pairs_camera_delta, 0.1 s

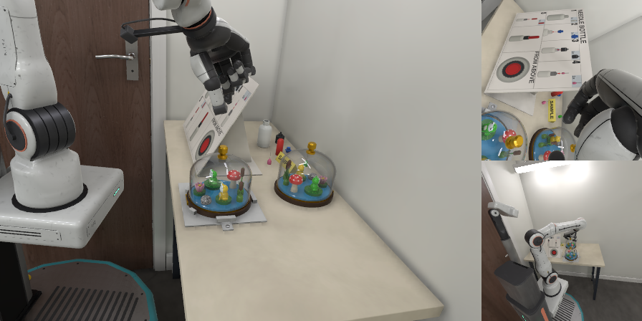R -28 -113 745, 30 86 41, 13 -46 88, 28, tips 23 32 155, 24 100 157, 9 61 105, -14 57 93, -31 56 84. Base. Camera 1233, 9 -90 -42

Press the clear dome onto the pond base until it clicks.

position x=-9 y=+1 z=-14 rotation rx=+0.1 ry=-0.1 rz=+0.3 grip=-1 thumb thumb_x=+0 thumb_y=+0 thumb_z=+0 index index_x=+0 index_y=+0 index_z=+0 middle middle_x=+0 middle_y=+0 middle_z=+0 ring ring_x=+0 ring_y=+0 ring_z=+0 little little_x=+0 little_y=+0 little_z=+0 | base forward=+0 left=+0 turn_left=+0.0
